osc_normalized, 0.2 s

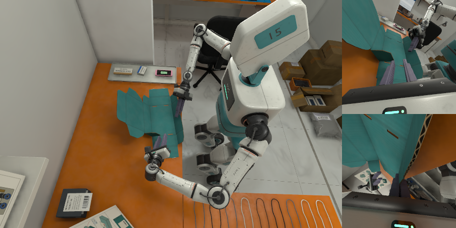R 369 -33 785, 22 84 -50, -82 -11 -56, 3. L 460 139 819, -17 -88 -44, -83 -12 55, 30. Base. Camera 461 603 1793, -4 -54 -84, -100 -1 5

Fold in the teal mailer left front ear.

[0.000, 0.000, 0.000, 0.000, 0.000, 0.000, 1.00, -0.171, 0.070, -0.034, 0.005, -0.205, 0.004, 0.54, 0.000, 0.000, 0.000]
